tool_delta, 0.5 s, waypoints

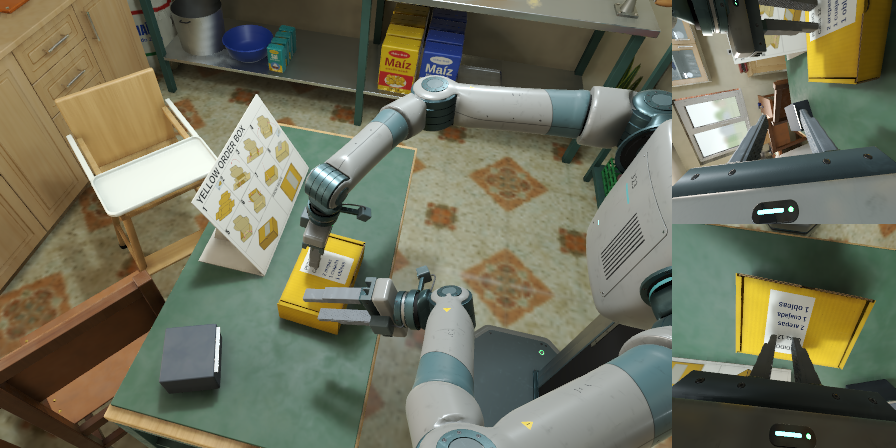R -26 899 600, -9 100 3, -27 0 -96, 28. L -17 784 410, -88 41 25, 39 91 -11, 60. Base. Camera 1004, 2 79 61, 100 -2 0

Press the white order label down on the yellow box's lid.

R503501493500501500500 L499500501 B500500500
